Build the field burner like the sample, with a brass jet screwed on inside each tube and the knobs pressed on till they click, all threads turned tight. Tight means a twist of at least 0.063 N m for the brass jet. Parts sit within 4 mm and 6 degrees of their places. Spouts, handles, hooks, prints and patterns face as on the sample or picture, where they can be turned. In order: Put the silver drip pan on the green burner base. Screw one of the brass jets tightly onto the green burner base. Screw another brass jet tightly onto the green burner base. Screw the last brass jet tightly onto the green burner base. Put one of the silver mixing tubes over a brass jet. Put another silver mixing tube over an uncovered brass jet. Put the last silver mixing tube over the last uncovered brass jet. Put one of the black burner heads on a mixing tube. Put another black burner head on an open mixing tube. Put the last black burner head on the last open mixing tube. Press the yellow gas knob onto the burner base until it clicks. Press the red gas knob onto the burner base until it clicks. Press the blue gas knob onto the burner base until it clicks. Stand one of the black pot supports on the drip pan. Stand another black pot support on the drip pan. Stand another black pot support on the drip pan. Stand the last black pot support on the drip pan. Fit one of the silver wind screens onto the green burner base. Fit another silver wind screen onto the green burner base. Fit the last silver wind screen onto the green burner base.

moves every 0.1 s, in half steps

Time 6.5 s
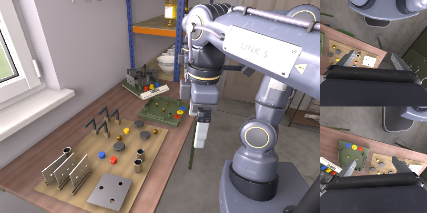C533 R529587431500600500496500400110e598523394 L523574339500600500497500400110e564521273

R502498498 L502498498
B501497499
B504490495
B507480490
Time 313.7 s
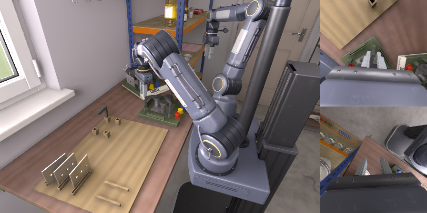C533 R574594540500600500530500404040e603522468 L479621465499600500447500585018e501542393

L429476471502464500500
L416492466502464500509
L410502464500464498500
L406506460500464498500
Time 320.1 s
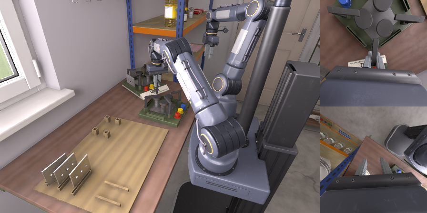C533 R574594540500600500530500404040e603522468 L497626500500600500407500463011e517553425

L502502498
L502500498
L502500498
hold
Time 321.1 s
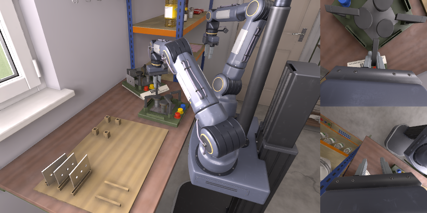C533 R574595540500600500530500404040e603522468 L496628500500600500407500462011e517554425

L502504496
L502504496
L502504496
L502504498
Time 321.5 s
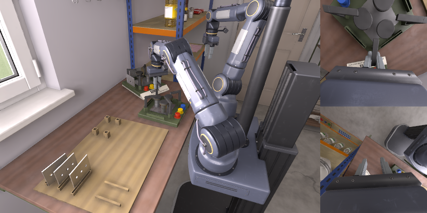C533 R574595540500600500530500404040e603522468 L497629499500600500407500462011e517554425

L500504498
L500504498
L502504496
L502506496498500500500
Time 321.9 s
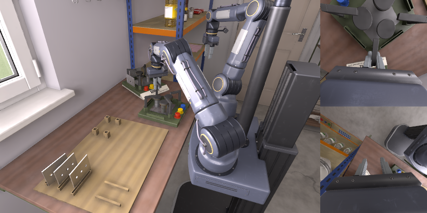C533 R574595540500600500530500404040e603522468 L497630499500600500407500462011e517554425

L502508498
L500510498500500500500
L500508498
L502508496
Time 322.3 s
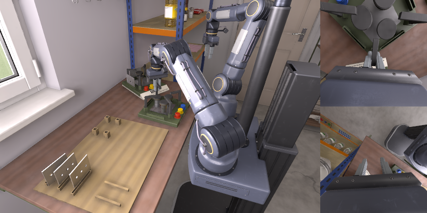C533 R574595540500600500530500404040e603522468 L497633499500600500407500462011e516555426

L502508498
L502508498
L500508498
L502508496
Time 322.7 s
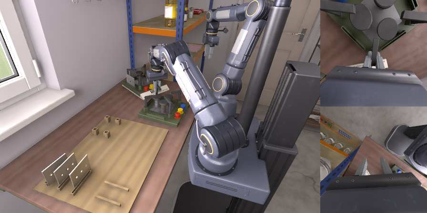C533 R574595540500600500530500404040e603522468 L497635499500600500407500462011e516556426

L502508498
L500508498
L500506498
L502498498
hold
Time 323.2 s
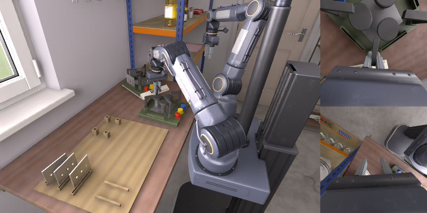C533 R574594540500600500530500404040e603522468 L497636499500600500407500462011e516556426

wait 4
L500498498500500500510
L500498498500500500507
hold
hold
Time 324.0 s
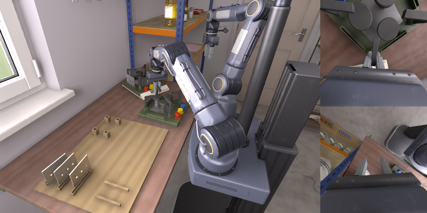C533 R574595540500600500530500404040e603522468 L497636499500600499407500462016e516556426

hold
hold
hold
L502486496
L502468496
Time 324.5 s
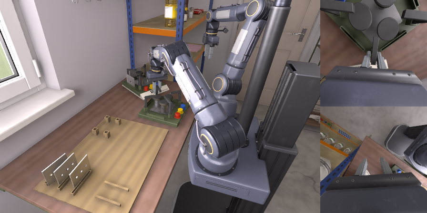C533 R574595540500600500530500404040e603522468 L496635499500600499408500462018e516556426

L502438496500502500500
L500410494500506500500
L493400480500510500500
L482404461500514500500
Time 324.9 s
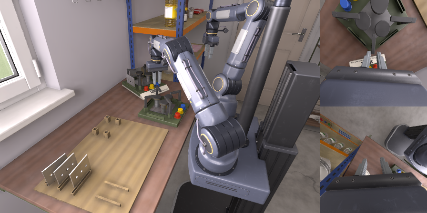C533 R574595540500600500530500404040e603522468 L496619498500600500406500466018e517551423

L469424435500516500500
L460452416500516500500
L456480404500514500500
L453498398500514500500
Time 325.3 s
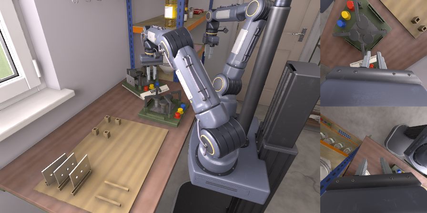C533 R574595540500600500530500404040e603522468 L488608482500600500403500477018e514541408

L453510398500514500500
L451512396500512500500
L451514396498512500500
L451512398498512500500
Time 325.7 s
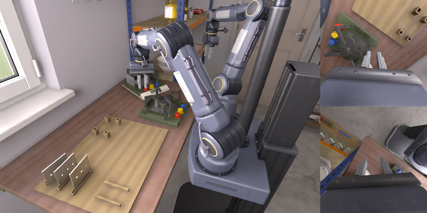C533 R574594540500600500530500404040e603522468 L478610460500600500401500486018e510534391

L451512396500512500500
L451512396500512500500
L451514396500512500500
L451514398500512500500
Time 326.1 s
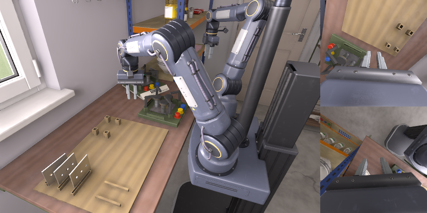C533 R574594540500600500530500404040e603522468 L468614439500600500400500495018e509532376

L454512400498512500500
L451512398498512500500
L451512396500512502500
L454512400500512502500
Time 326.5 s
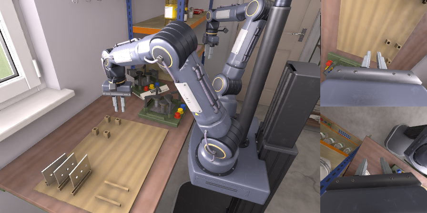C533 R574594540500600500530500404040e603522468 L457617417500600500400500504018e509531364

L453512398500512500500
L452512400500512500500
L452514400500512500500
L454512400498512500500
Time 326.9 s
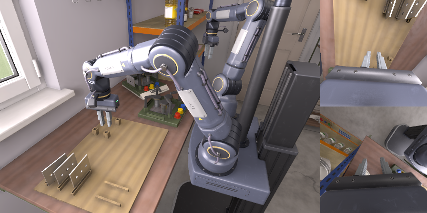C533 R574594540500600500530500404040e603522468 L447620396500600500401500513018e508532356

L451512398498512500500
L451512398500512502500
L454514400500512502500
L454514402500512500500
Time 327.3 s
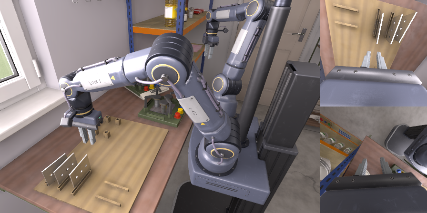C533 R574594539500600500530500404040e603522468 L437623374500600500402500522018e506535349

L460516416500512500500
L469522433500510500500
L482526459498506502500
L493526482498504502500
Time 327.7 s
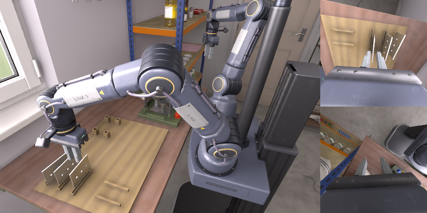C533 R574594539500600500530500404040e603522468 L430628360500600500404500529018e501540345

L500518496
hold
L502502500500500500500
L502500500
hold
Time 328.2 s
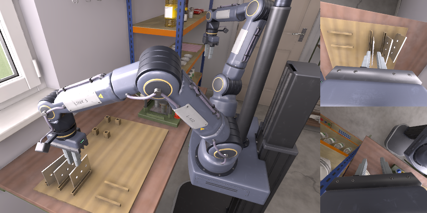C533 R574594539500600500530500404040e603522468 L430630360500600500405500530018e500540345

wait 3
L504500500
L504500502
hold
hold
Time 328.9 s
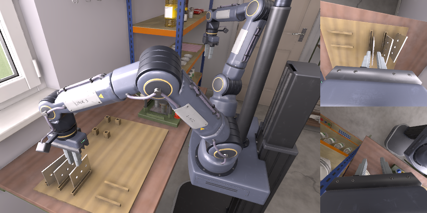C533 R574594539500600500530500404040e603522468 L430630360500600500405500530018e501540345

L502500500
L504512500500498500500
L506526500
L504538500
